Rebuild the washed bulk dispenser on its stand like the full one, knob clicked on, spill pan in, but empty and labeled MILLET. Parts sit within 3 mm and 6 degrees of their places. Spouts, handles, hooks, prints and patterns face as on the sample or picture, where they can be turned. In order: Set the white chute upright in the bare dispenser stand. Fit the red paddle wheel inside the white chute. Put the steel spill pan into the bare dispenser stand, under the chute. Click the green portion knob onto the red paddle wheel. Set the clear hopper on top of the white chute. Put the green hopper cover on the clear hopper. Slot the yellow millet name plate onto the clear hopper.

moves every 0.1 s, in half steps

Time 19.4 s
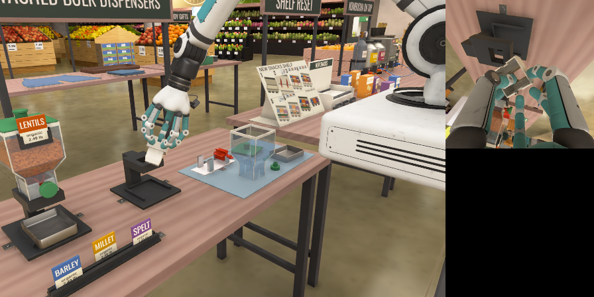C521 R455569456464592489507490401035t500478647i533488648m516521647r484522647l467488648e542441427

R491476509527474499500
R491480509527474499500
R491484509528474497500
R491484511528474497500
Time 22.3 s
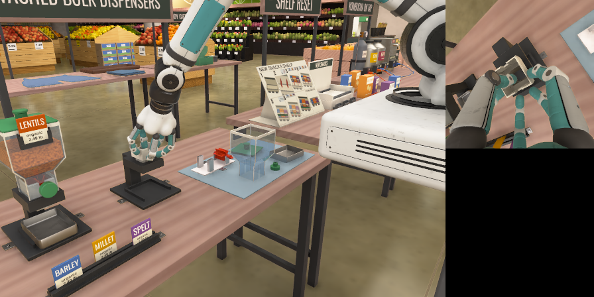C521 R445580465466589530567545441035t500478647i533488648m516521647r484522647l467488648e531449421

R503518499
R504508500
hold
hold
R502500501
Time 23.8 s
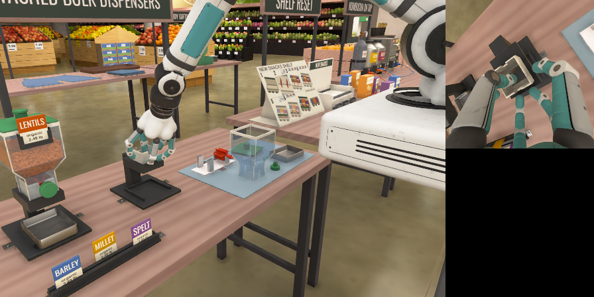C521 R445583465466589530567545441035t500478647i546484647m516521647r484522647l454484647e530451422

hold
R512474492t500489500i485505500m503505500r496505500l515505500
R523448488t500486500i489504500m506508500r494508500l512504500
R529432504498508505500t500485500i495502499m507510500r493510500l506502499
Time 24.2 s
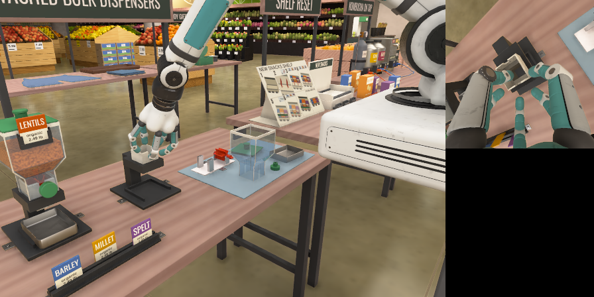C521 R448576464466589530566546440051t500467647i536488647m519527647r480527647l464488647e533447420

R530434531494516513500t500488500i504499499m507510500r493510500l496499499
R525446557491522516500t500490500i508498500m506509500r494509500l492498500
R521460575489526519500i506498500
R519466583488528521500l496499500
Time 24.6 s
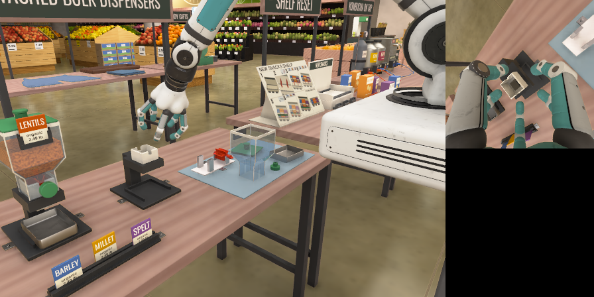C521 R453566477460586530548548427074t500455647i543486647m526536647r474537647l457486647e541440423

R526472584489530519500r499501500
R533480583488532517500
R540490582488532517500
R550504580488532512500
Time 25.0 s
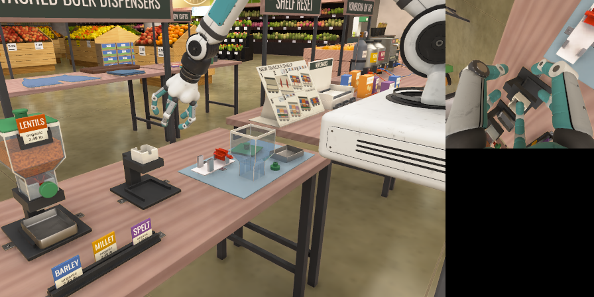C521 R459563495456584533524546414075t500455647i544486647m527537647r473537647l456486647e546439430

R557518577488534508500
R562528568487534505500
R561532559484534501500
R556530550480532500500
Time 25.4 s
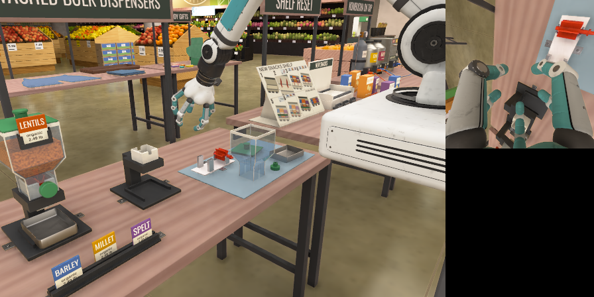C521 R472569509463587533500536407075t500455647i544486647m527537647r473537647l456486647e549442438

R551528543478530499500
R545524536477528498500
R541522532475526497500
R538520528475526497500
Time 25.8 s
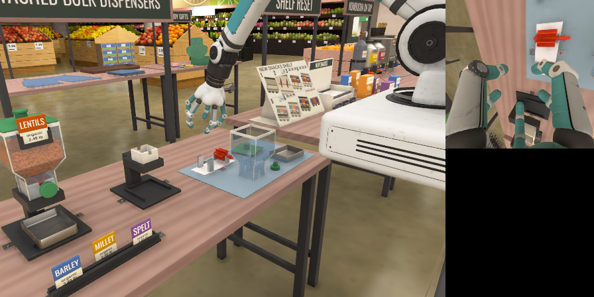C521 R481575516470592524480518404075t500455647i544486647m527537647r473537647l456486647e550446445

R535520525474526495500
R533520524475526493500
R532520521475526493500
R532518521475526493500
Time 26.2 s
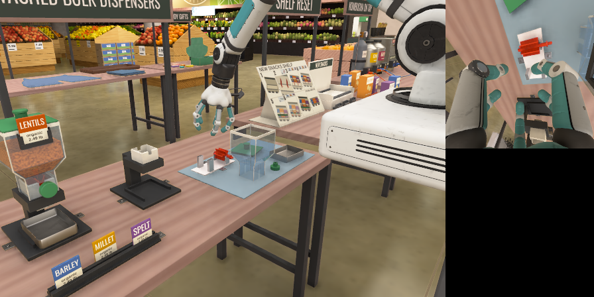C521 R488580521477597510462501408075t500455647i544486647m527537647r473537647l456486647e551452452

R530518520476526491500
R530518520476526489500
R530520520478526490500
R528526520480526491500
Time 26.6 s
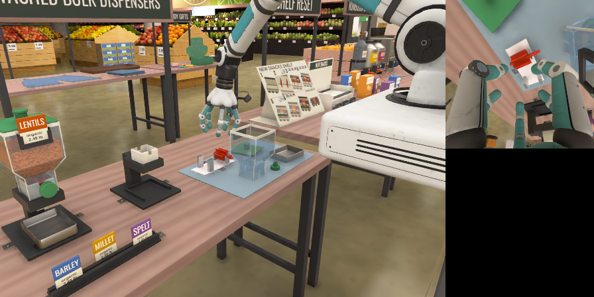C521 R495585525485599497444489418075t500455647i544486647m527537647r473537647l456486647e551460459

R526532516483522490500
R520540514486516492500
R514544508492510494500
R508540501495506498500
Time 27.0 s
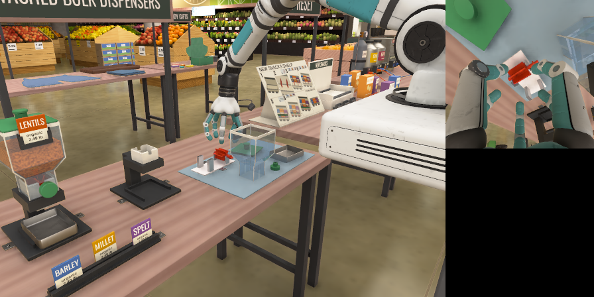C521 R498594527490599489435485426075t500455647i544486647m527537647r473537647l456486647e550471465

R503530499
R503514499
hold
R503498499
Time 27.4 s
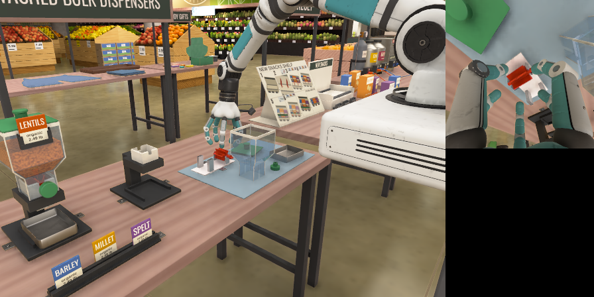C521 R499597527490599488434485426075t500455647i544486647m527537647r473537647l456486647e550474466

hold
Rt500511500m495492500r505493500
Rm496494501r504494501
Rm495494501r504494501
Rm495493500r505493500
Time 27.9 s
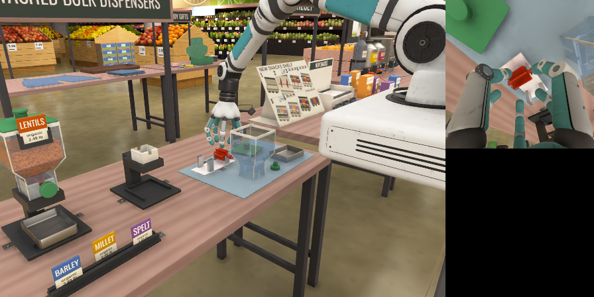C521 R499597527490599489434485426059t500465647i544486647m523531648r477532648l456486647e550474466

Rm494492499r505493499
Rr505493499
hold
hold
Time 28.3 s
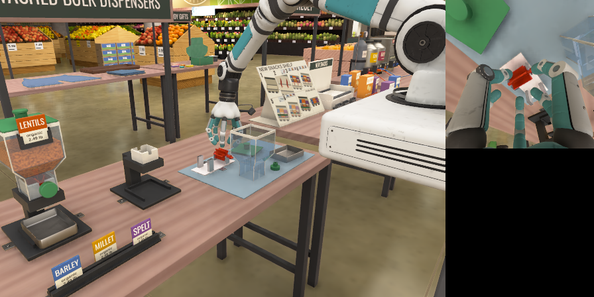C521 R499597527490599489434485426046t500465647i544486647m517524647r483524647l456486647e550474466

hold
hold
R499514497
R497532497
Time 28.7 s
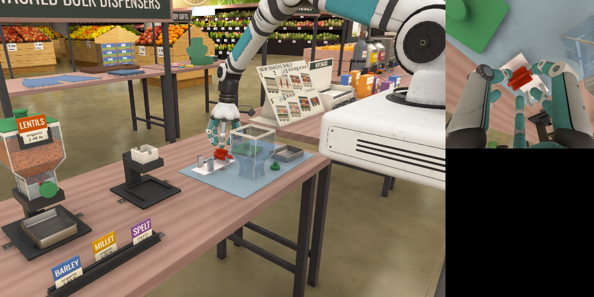C521 R498599527490599489434485426045t500465647i544486647m517523647r483523647l456486647e550475466

R497534497
R497522497
R499510497
hold
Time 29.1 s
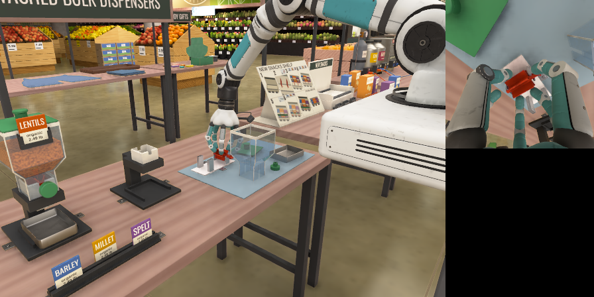C521 R497604527490599488434485426045t500465647i544486647m517523647r483523647l456486647e549479467

R503498499
hold
Rt500507501m498496501r502496501
Rt500506502
